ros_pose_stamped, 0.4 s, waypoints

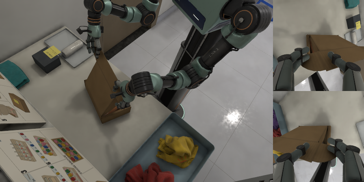R 509 -142 278, 20 37 -91, 6 -93 -37, 48, tips 0 -33 146, 12 32 147, -12 32 147. L 515 136 278, 19 -38 -91, -10 -92 37, 49, tips 0 34 146, 12 -32 147, -12 -32 147. Base. Camera 738 513 1080, -34 -39 -86, -87 48 12
right_pose: {position: {x: 0.5088, y: -0.1423, z: 0.2781}, orientation: {x: -0.976, y: -0.010, z: -0.107, w: 0.189}}
right_gripper: {position: 0.0480}
right_thumb: {thumb_x: 0.0000, thumb_y: -0.0330, thumb_z: 0.1457}
right_index: {index_x: 0.0115, index_y: 0.0322, index_z: 0.1467}
right_middle: {middle_x: -0.0115, middle_y: 0.0321, middle_z: 0.1466}
left_pose: {position: {x: 0.5149, y: 0.1357, z: 0.2776}, orientation: {x: 0.976, y: -0.030, z: 0.104, w: 0.192}}
left_gripper: {position: 0.0486}
left_thumb: {thumb_x: 0.0000, thumb_y: 0.0338, thumb_z: 0.1458}
left_index: {index_x: 0.0115, index_y: -0.0317, index_z: 0.1468}
left_middle: {middle_x: -0.0115, middle_y: -0.0322, middle_z: 0.1466}
base: {forward: 0.0000, left: 0.0000, turn_left: 0.000}

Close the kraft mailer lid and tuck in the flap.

right_pose: {position: {x: 0.4913, y: -0.1417, z: 0.2640}, orientation: {x: -0.976, y: -0.009, z: -0.105, w: 0.189}}
right_gripper: {position: 0.0485}
right_thumb: {thumb_x: 0.0000, thumb_y: -0.0332, thumb_z: 0.1457}
right_index: {index_x: 0.0115, index_y: 0.0325, index_z: 0.1467}
right_middle: {middle_x: -0.0115, middle_y: 0.0324, middle_z: 0.1470}
left_pose: {position: {x: 0.4974, y: 0.1363, z: 0.2633}, orientation: {x: 0.977, y: -0.028, z: 0.092, w: 0.191}}
left_gripper: {position: 0.0483}
left_thumb: {thumb_x: 0.0000, thumb_y: 0.0336, thumb_z: 0.1458}
left_index: {index_x: 0.0115, index_y: -0.0321, index_z: 0.1469}
left_middle: {middle_x: -0.0115, middle_y: -0.0326, middle_z: 0.1466}
base: {forward: 0.0003, left: 0.0001, turn_left: -0.001}
